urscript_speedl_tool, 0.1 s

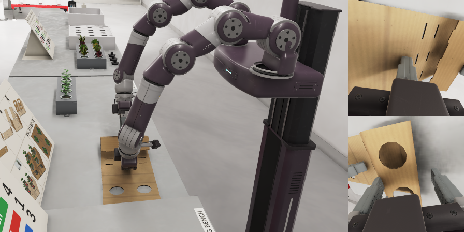R -146 650 1309, 9 89 -44, -17 45 88, 94. L -116 688 1136, -10 82 57, -14 -58 80, 0. Base. Camera 704, 3 39 92, 100 -7 0

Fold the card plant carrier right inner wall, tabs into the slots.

speedl(in_tool([0.006, -0.151, -0.026, -0.31, -0.04, -0.07]), a=5) # right
rq_move(11) # right
speedl(in_tool([0.000, 0.000, 0.000, 0.00, 0.00, 0.00]), a=5) # left
rq_move(255) # left
set_base([0.000, 0.000, 0.00])
